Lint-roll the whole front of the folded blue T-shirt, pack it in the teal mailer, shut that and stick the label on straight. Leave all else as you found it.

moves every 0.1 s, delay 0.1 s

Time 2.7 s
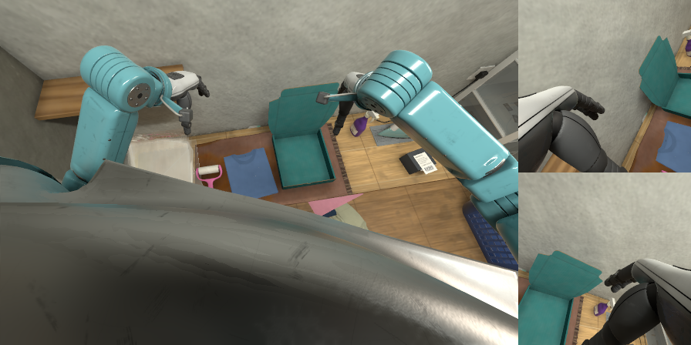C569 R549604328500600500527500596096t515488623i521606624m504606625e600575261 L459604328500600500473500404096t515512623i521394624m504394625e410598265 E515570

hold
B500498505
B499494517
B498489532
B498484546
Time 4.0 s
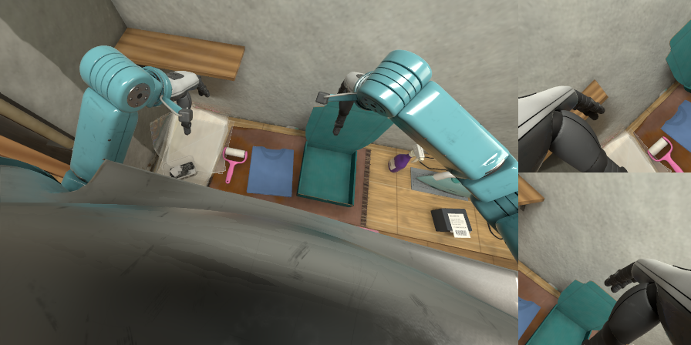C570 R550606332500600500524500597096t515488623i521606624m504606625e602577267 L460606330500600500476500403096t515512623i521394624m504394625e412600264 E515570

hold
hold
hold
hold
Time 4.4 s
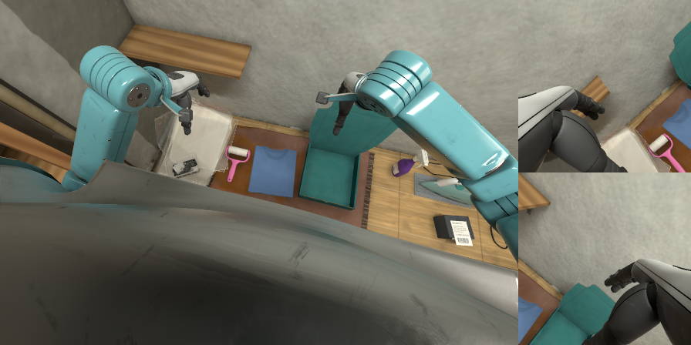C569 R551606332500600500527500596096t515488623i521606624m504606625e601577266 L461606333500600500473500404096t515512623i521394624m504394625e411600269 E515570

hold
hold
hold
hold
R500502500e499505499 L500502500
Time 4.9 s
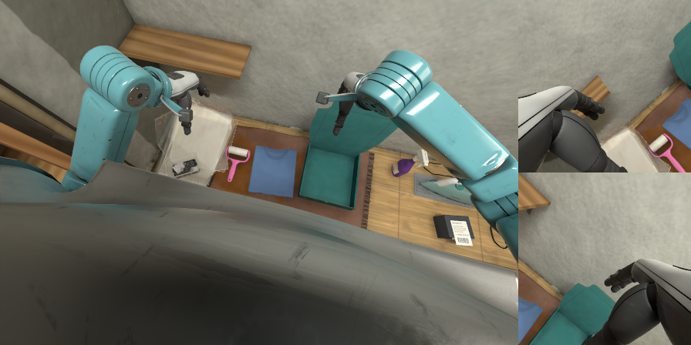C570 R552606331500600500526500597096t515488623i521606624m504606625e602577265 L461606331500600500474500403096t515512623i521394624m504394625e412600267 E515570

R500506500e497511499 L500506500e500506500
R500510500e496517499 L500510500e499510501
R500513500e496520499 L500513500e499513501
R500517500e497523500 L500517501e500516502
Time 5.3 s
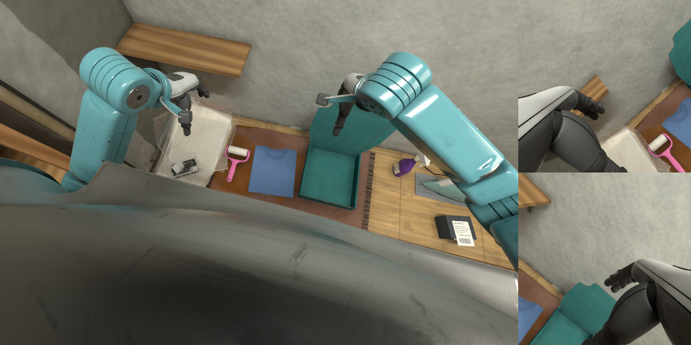C570 R553611328500600500527500596096t515488623i521606624m504606625e602584261 L463611328500600500473500404096t515512623i521394624m504394625e413604265 E515570

R500520501e497527501 L500522501499500500500e500520502
R500523500e496530501 L500527501498500500500e500522501
R500525500e496530500 L500531501498500501500e500522499
R500526500500500500500e497529499 L501533501498500501500e500522498
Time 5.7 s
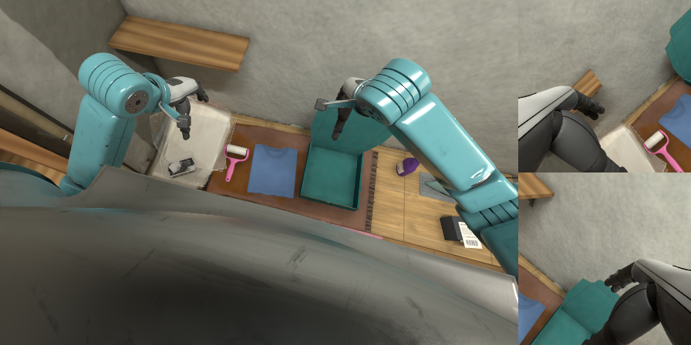C570 R554609328500600500527500596096t515488623i521606624m504606625e601585261 L464610329499600498473498404096t515512623i521394624m504394625e414602265 E515570

R500526500e497528500 L501531501498500501500e500522499
R500522500e498527502 L500527501498500500500e501521501
R500520500e498526503 L500526501498500500500e501521502
R500521500e498526503 L500526501498500501500e501521503
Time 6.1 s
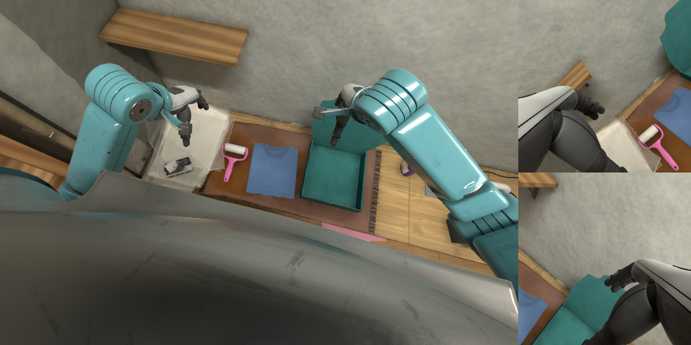C570 R547612323500600500525500597096t515488623i521606624m504606625e595590257 L457616322499600495475494403096t515512623i521394624m504394625e408604257 E515570

R500522500e498526503 L500527501498500501500e501521503
R500522500499500500500e498527503 L500528501498500501500e501522502
R500522500e498527503 L500529501498500500500e501522501
R500523500e498527502 L501529501497500500500e501522502
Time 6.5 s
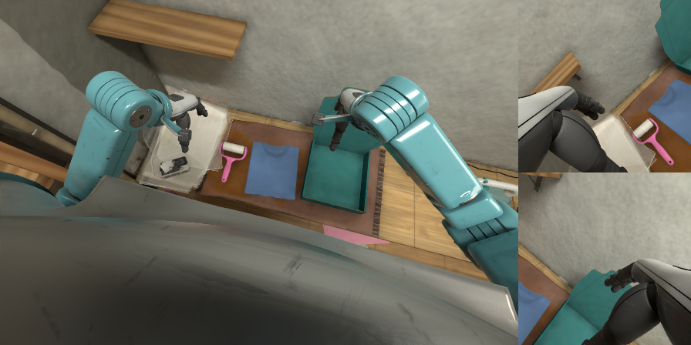C570 R545614315500600499528501596096t515488623i521606624m504606625e590594249 L455621318497600491472491404096t515512623i521394624m504394625e404606255 E515570

R500522500e499526502 L501527501497500501500e501521503
R500520500e499525503 L500526501498500501500e501520503
R500519500e499525503 L500526501498500501500e500521502
R500520500e498526503 L500526500498500501500e500521502
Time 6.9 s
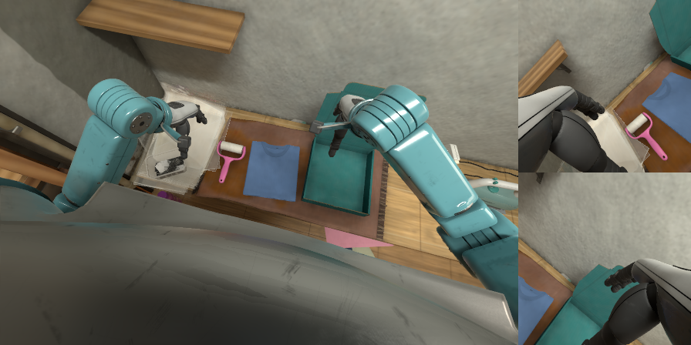C569 R547608317500600499527501596096t515488623i521606624m504606625e593590252 L457618318496599488474487404096t515512623i521394624m504394625e407600255 E515570

R500522501e498526503 L500528500497500500500e500521501
R500521500e499526503 L500528500497500500500e500521502
R500522500e498527503 L500529501497500501500e501521502
R500521500e498526503 L500528501497500501500e501521502
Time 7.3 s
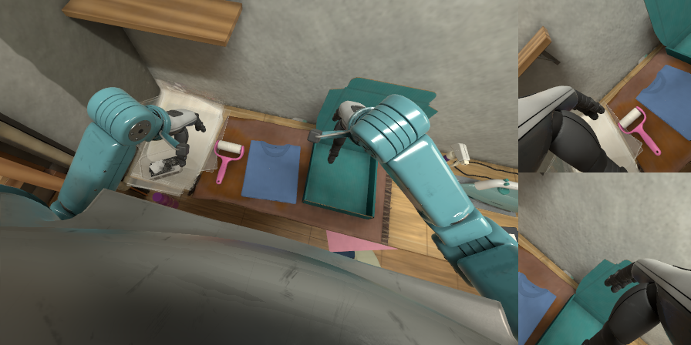C570 R545608313500600499526501596096t515488623i521606624m504606625e591593250 L455621314496599483474483405096t515512623i521394624m504394625e406600251 E515570

R499520500e498526503 L500527500497500501500e501520502
R500519500e498525504 L500526500498500501500e500520502
R500521500e499526503 L500528500498500501500e500520502
R500522500e498527503 L500530500497500501500e501521502
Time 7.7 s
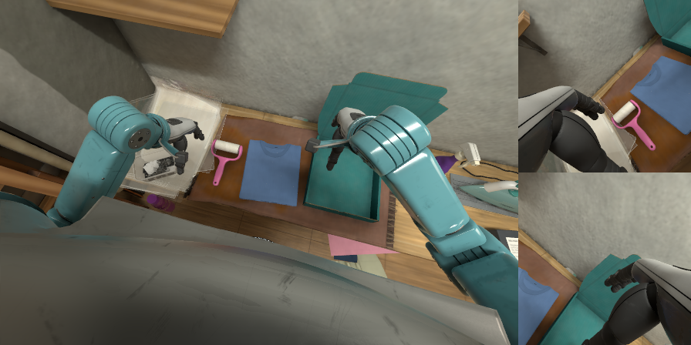C570 R543608309500600499526501596096t515488623i521606624m504606625e588593246 L453622310494598480474480406096t515512623i521394624m504394625e404598248 E515570

R500522500e498527503 L500530500496500501500e501521502
R500520500e498526504 L500526500e501520503
R500521500e497527503 L500528500497500501500e500520502
R500521500e497527503 L500529499497500501500e501520502
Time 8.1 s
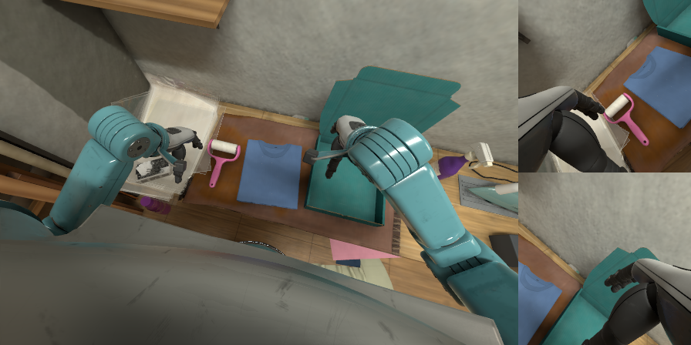C569 R542604308500600499527501596096t515488623i521606624m504606625e586591246 L452622309493597476474475407096t515512623i521394624m504394625e403594249 E515570

R500521500e497527503 L500529499496500501500e501520502
R500519500e497526504 L500526499e501520503
R499520501e491530500 L500527499497500501500e500520502
R498520501501499500500e479536493 L500528499496500501500e501519502
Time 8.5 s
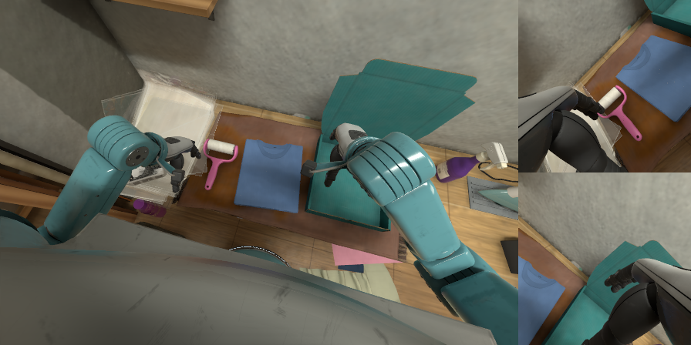C570 R542610301500600499527501596096t515488623i521606624m504606625e584602240 L452632301492595471475469408096t515512623i521394624m504394625e404601242 E515570

R499519500e464540485 L499527499496500501500e501519502
R501520499500500500500e463538484 L499527499497500501500e500519502
R501520499e475531492 L500526499497500501500e500519502
R501517499500501499500e486526500 L500522498497500501500e500519503
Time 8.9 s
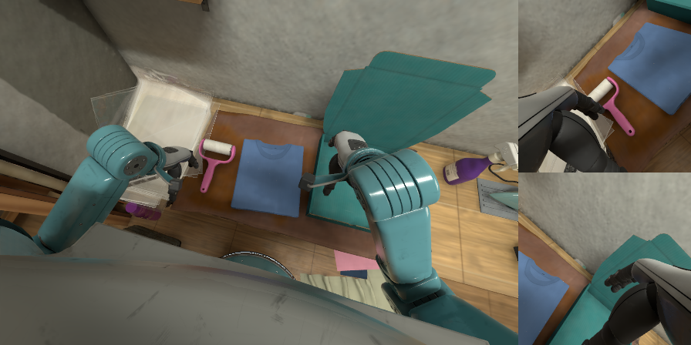C569 R540605294499600499526501597096t515488623i521606624m504606625e571603229 L450630293491594466476465410096t515512623i521394624m504394625e402595235 E515570

R500513500e490522504 L500517499498500500500e500517503
R499509500e492516502 L500512499499500500500e500512502
R500505500e493509499 L500508499499500500500e500506501
Re495503497
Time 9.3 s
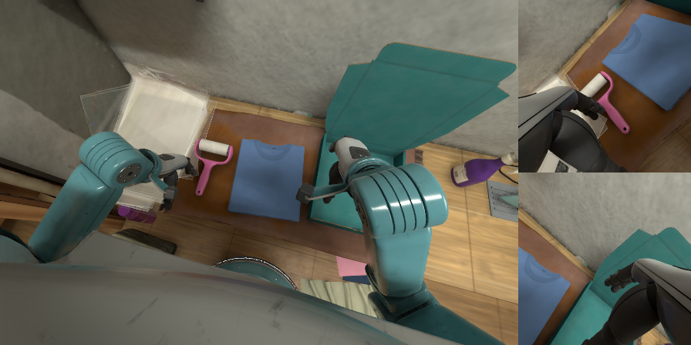C570 R540602287500600500527500596096t515488623i521606624m504606625e565604223 L449628286490593464475462411096t515512623i521394624m504394625e402594230 E515570

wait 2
R500501500500500500500
L500501500
E498499
E483495
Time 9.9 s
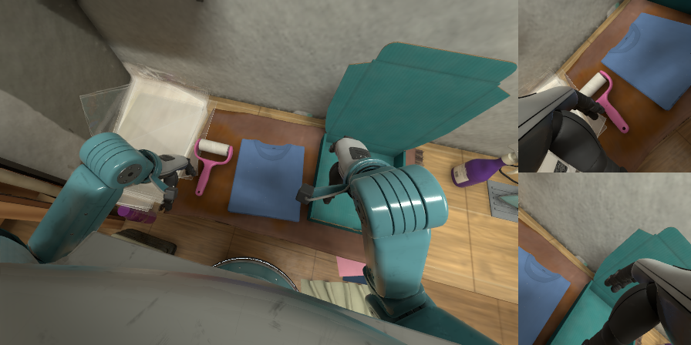C570 R540602287500600500527500596096t515488623i521606624m504606625e564604222 L449628286490592463475462411096t515512623i521394624m504394625e402594230 E515570

E459488
E442483
E443483
hold
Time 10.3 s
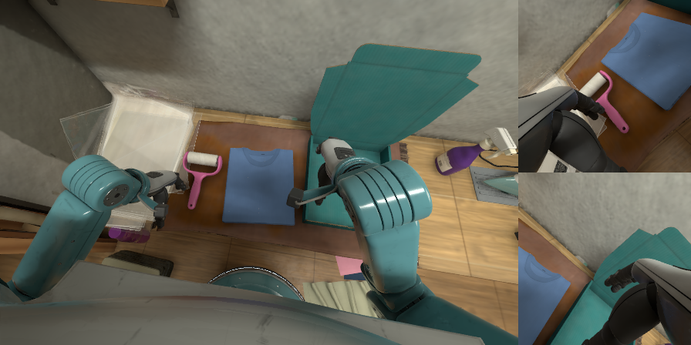C568 R535600289500600500517500599096t515488623i521606624m504606625e566603227 L446627279494592462484462409096t515512623i521394624m504394625e404593219 E507567

hold
hold
hold
hold
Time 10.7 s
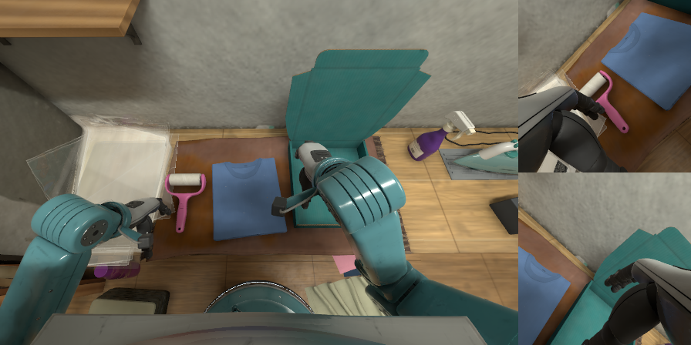C565 R525604295500600500500500600096t515488623i521606624m504606625e566606239 L439630270500592462500462408096t515512623i521394624m504394625e407596204 E500565

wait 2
R505504504500495500500t500504501i500497501m500496500 L499504505501507499500t500497501i500503501m500504500
R511509508500490500500i500495501m500495500 L499508509503514498500t500491501i500509501m500509500
R516513512500487500500m500495500 L499511513505520497500t500488501i500511501m500512500
R518515514500485500500t500505501i500498501m500499500 L499512515506523496500t500489500i500512500m500512500
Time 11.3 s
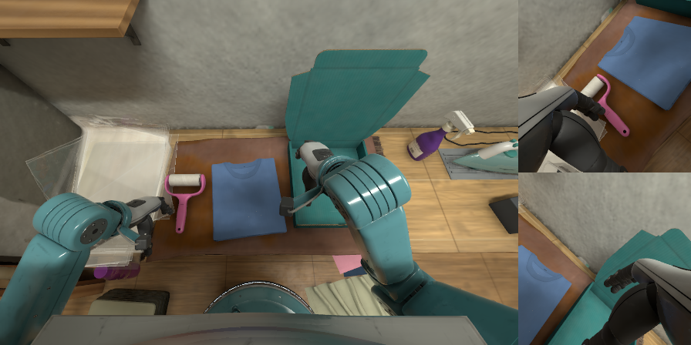C565 R528605297500600500493500600096t515491624i521603625m504603625e570606238 L438632272498593464490464407095t515509624i521399625m504398625e405595205 E500565

R519516515500483500500t500513502i500493501m500497500 L498513516506524496500t500489500i500511500m500512500
R519515515501483501500t500503501i500498500m500499500 L498513516506524496500t500488500i500511500m500512500
R520515515501483501500t500508501i500494501m500496500 L498513515506525496500t500486500i500511500m500512500
R520516515500484500500t500495499i500503499m500499500 L498513515506525496500t500499500i500502500m500503500
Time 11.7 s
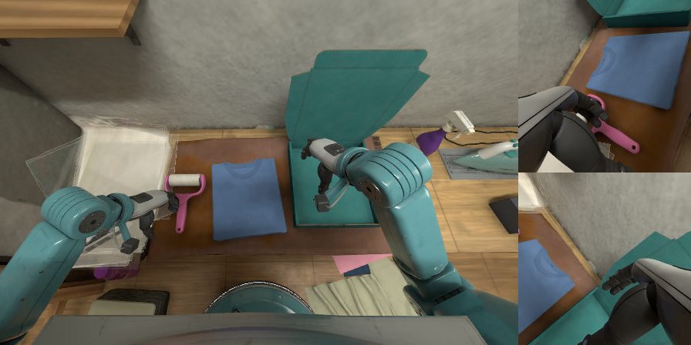C565 R535612303500600500469500595083t515500626i521596626m504600625e584604236 L437637279492596474456473414065t515494624i521414626m504414625e397591208 E500565

R519516516500484500500 L498513516506524495500t500491499i500505499m500503499
R519515516500483501500m500501500 L498513516506524495500t499500500i500502500m500502500
R519515515500483500500t500497499 L498513516506525496500t500496500i500505500m500505500e492497518
R519515515500484500500 L498513515506525496500t500495500i500504500m500502500e495499520
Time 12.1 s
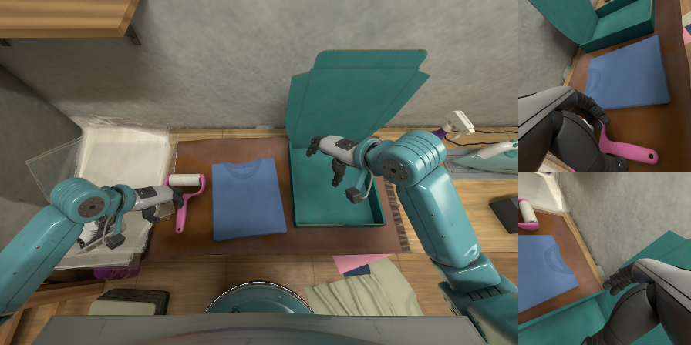C565 R545619311500600500444500583089t515495625i521599625m504599625e598597237 L436644287490599487423484438050t515485624i521421625m504420625e390587218 E500565

R520515515500484500500 L497513515506525496500t502480497i500513498m500506499e497499521
R520515515500483501500 L497513516506525496500t500498500i500502500m500501500
R519515515501483501500 L497514516506525496500t500504500i500497500
R519516515500484500500 L497514515506524496500t499509501i500494501
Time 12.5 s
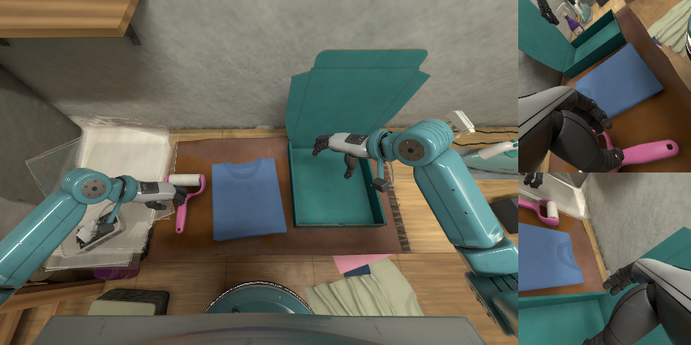C565 R552625316500600500427500568090t515494624i521599625m504599625e603593240 L435649294493600498406493466031t516474623i521430624m504425625e389587225 E500565

R517514513500486500500 L498511513505521496500
R513510510500489500500 L499508511504517497500
R507506505501493500500 L499505507503510499500
hold
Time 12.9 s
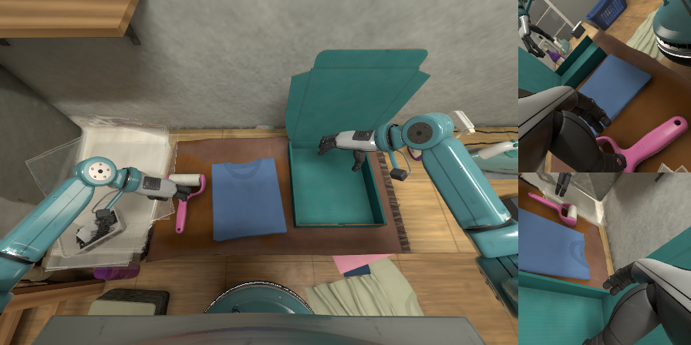C565 R560631322499600500414500551090t515494624i521599625m504599625e606590246 L435654300500600507400500498044t515482624i521424625m504423625e392588235 E500565

R500500500
hold
L500501500
R500500500 L499508500
L498517500
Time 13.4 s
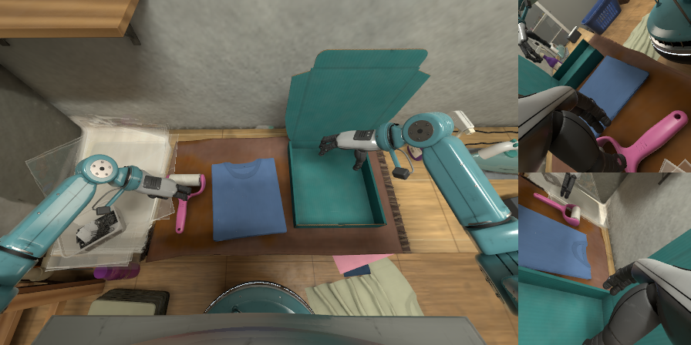C565 R560631322499600501413499550090t515494624i521599625m504599625e606590246 L435655301500600507400500499044t515482624i521424625m504423625e392589235 E500565

L498525501
L498529501
L499528500
L500524500
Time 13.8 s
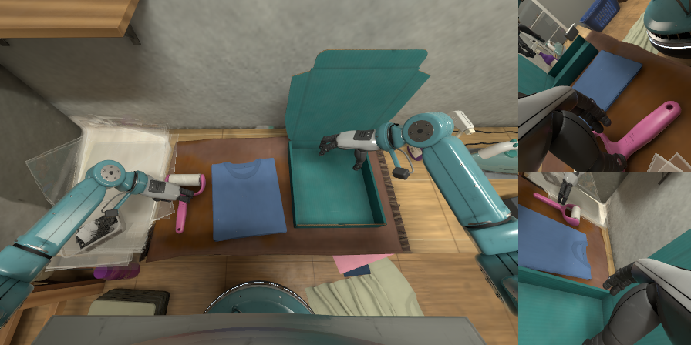C565 R560631322499600500413499550090t515494624i521599625m504599625e606590246 L434666301500600507400500499044t515482624i521424625m504423625e397592237 E500565

L500520501
L500516500
L500509499
L499503500
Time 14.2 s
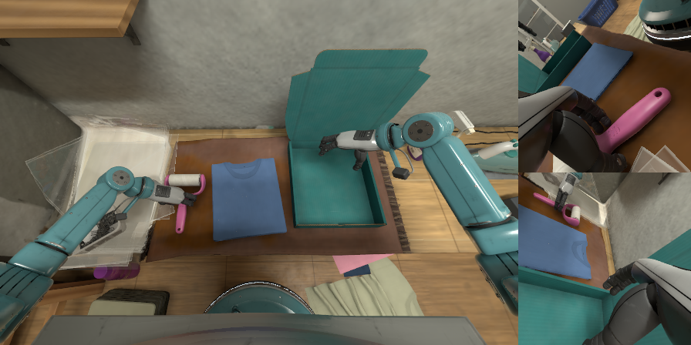C565 R560631322499600500413499550090t515494624i521599625m504599625e606590246 L434674301500600507400500499044t515482624i521424625m504423625e400594238 E500565

hold
hold
Lt500497500i500503500m500502500
L500500500t500495500i500505500m500505500
Lt500495500i500505500
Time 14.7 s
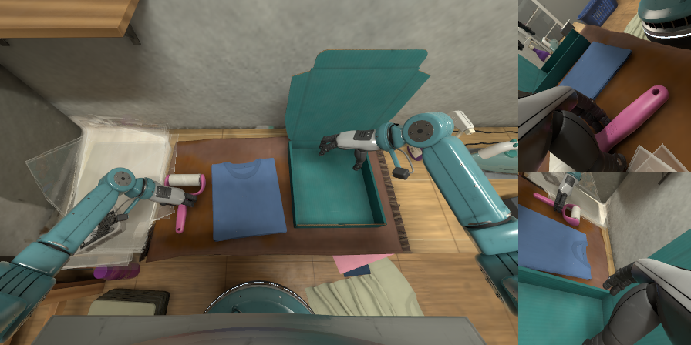C565 R560631322499600500413499550090t515494624i521599625m504599625e606590246 L434674301500600507400500499043t515482624i521424625m504424625e400594238 E500565

Lt500496500i500505500m500505500
Lt500496500i500505500m500505500
Li500505500m500505500
Lt500496500i500505500m500505500
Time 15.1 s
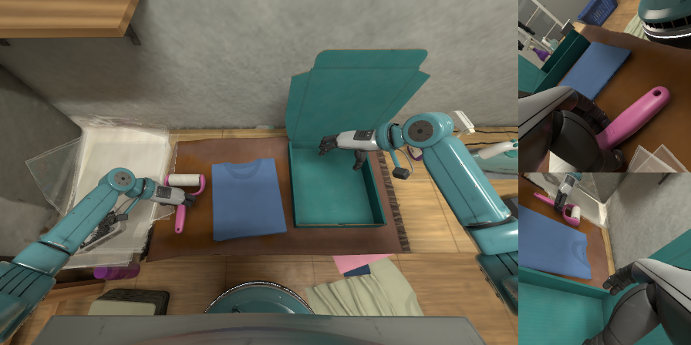C565 R560631322499600500413499550090t515494624i521599625m504599625e606590246 L434674301500600507400500499030t515476624i521432625m504430625e400594238 E500565

Lt500496500i500505500m500499500
Lt500501500i500505500
Lt500499500i500501500m500501500
Lt501486496i500508497m500507498
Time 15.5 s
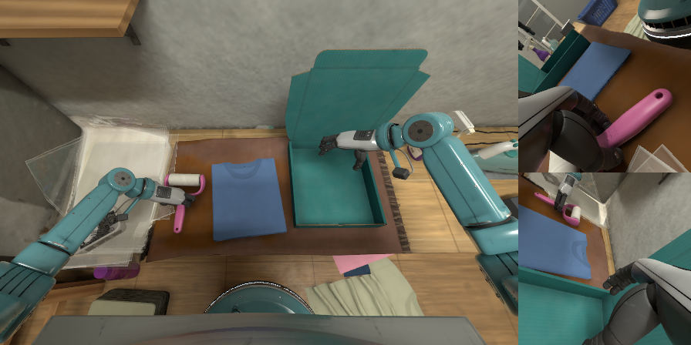C565 R560631322499600500413499550090t515494624i521599625m504599625e606590246 L434674301500600507400500499027t515474625i521435626m504431625e400594238 E500565

Lt503472491i499516494m500511497
Lt504465486i499521491m500512495
Lt504467487
Li499521492m500512496
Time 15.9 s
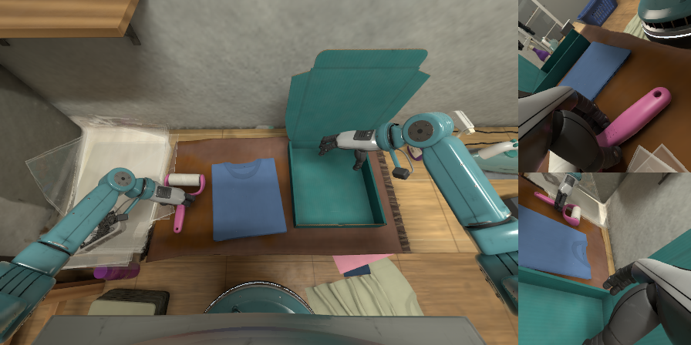C565 R560631322499600500413499550090t515494624i521599625m504599625e606590246 L434674301500600507400500499021t515471624i521437625m504433625e400594238 E500565

hold
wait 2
L500495500499500500500
L500488500498500500500
L500481501496500500500
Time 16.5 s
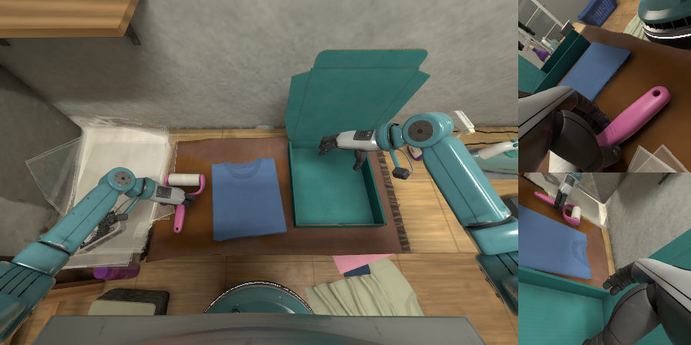C565 R560631322499600500413499550090t515494624i521599625m504599625e606590246 L434672301500600506400500499021t515471624i521437625m504433625e399594238 E500565

L500477501495500500500
L500479501
L500485500498500500500
L500493500
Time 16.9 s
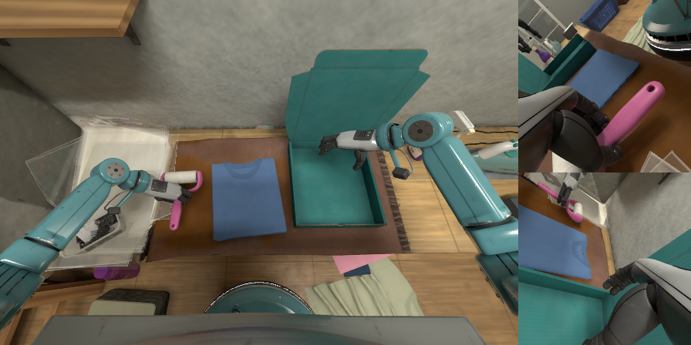C565 R560631322499600500413499550090t515494624i521599625m504599625e606590246 L434665301499600502400499499020t516471624i521438625m504434625e397592239 E500565

L500497500
hold
hold
hold
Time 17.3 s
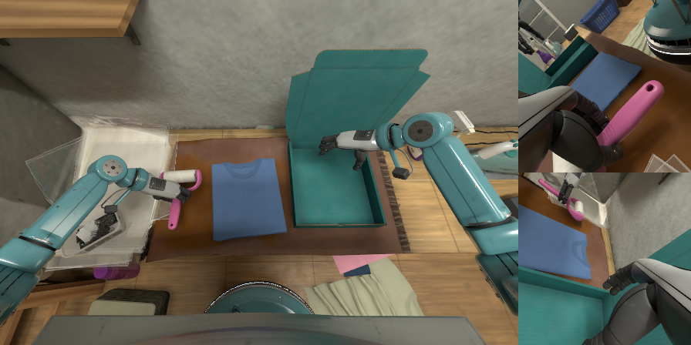C565 R560631322499600500413499550090t515494624i521599625m504599625e606590246 L434663301499600500400499499020t516471624i521438625m504434625e396591239 E500565

L510500504499500500500
L522500508499499500500
L535500512498498500500t502483492i499514494m501506498
L546500516498498499500
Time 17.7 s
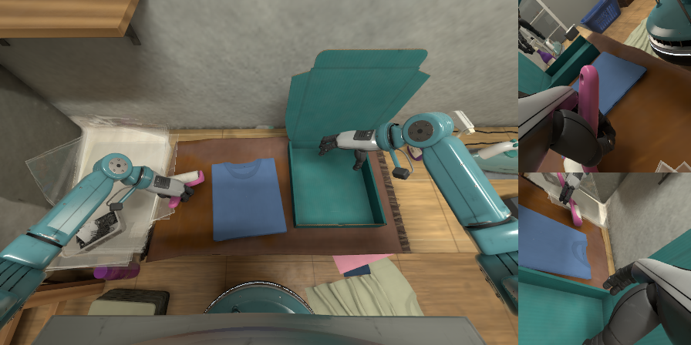C565 R560631322499600500413499550090t515494624i521599625m504599625e606590246 L440663303499600499400499498000t516454619i521447622m504445621e401593243 E500565

L552500518498498499500t502486494i499514494m500502500
L553499518498497500500t502489496i501512496m500501501
L552499518497497500500t503485493i501514494m500502500
L552499518497498500500t504482491i501516493m500503499
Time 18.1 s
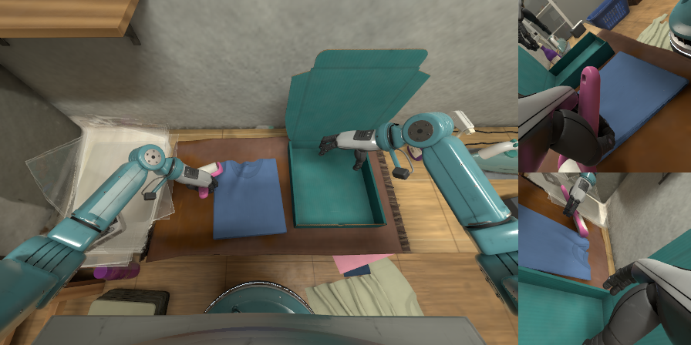C565 R560631322500600500413499550090t515494624i521599625m504599625e606590246 L459663309500600496400500495000t515455620i519446623m505447621e411597250 E500565

L552499518498498500500t503480490i499516492
L552499518498498500500t504479490i498518492m500505499
L552499518498498499500t503480490
L552499517498497499500i496518491m500505498
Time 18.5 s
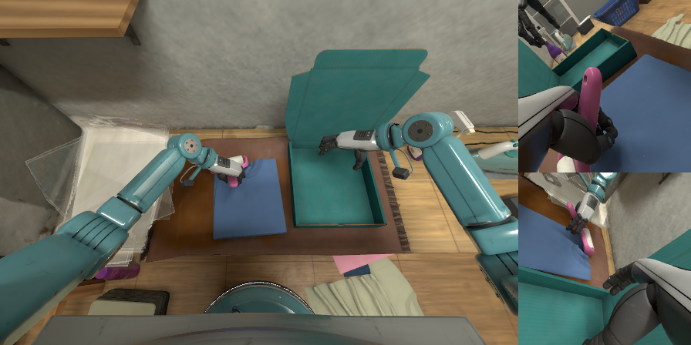C565 R560631322500600500413499550090t515494624i521599625m504599625e606590246 L484663318500600490400499491000t515452620i523448624m504448622e432596264 E500565

L551500517498497500500t504480490i496519491m500506498
L548502516498498500500t504479489
L532511511i497519491e536478524
L515520504i497520490m501506497e527479518
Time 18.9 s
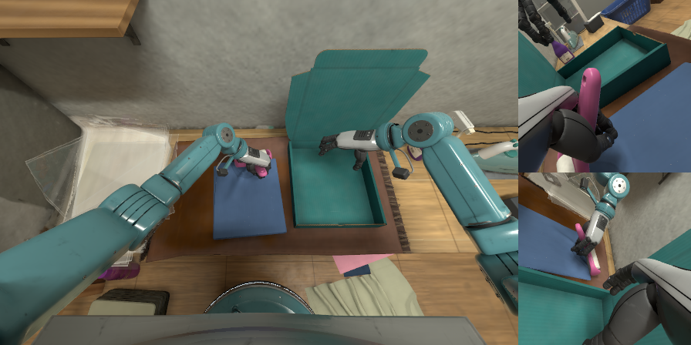C565 R560631322500600500413499550090t515494624i521599625m504599625e606590246 L503663324501599487401500488000t514452620i522448624m504450623e447591272 E500565

L504517492500499500500i497521490e502498501
L503507477t505478489e478517485
L502504467e469524476
L504501459t505478488m500507497
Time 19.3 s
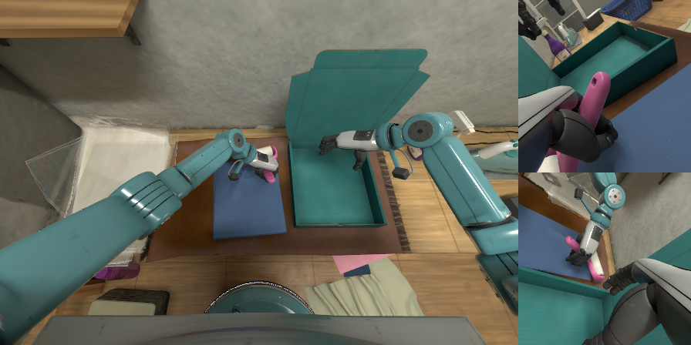C565 R560631322499600500413499550090t515494624i521599625m504599625e606589246 L508669319501599487401499487000t514452621i522449625m505450623e446592271 E500565

L505501453499500500500t505477487i497521489
L505500450
L506500450498500499500m501507496
L506500449
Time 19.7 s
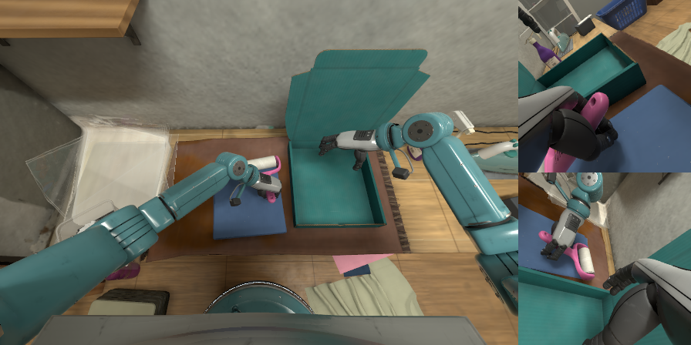C565 R560631322499600500413499550090t515494624i521599625m504599625e606590246 L510669299501599486401499487000t514452621i521449625m504450623e435600258 E500565

L505500450i498522489
L505500450499500500500
L506500450
L505500460499501500500
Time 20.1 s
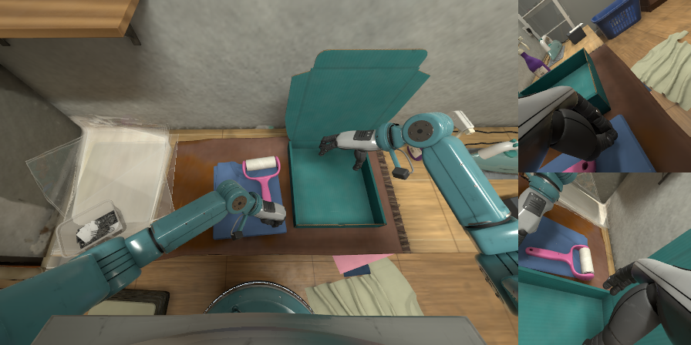C565 R560631323499600500413499550090t515494624i521599625m504599625e606590246 L512669280502599485401500487000t514452621i521449625m505450623e431604248 E500565

L502500480
L500501495499500500500
hold
Lt504481490i498519491m499506498
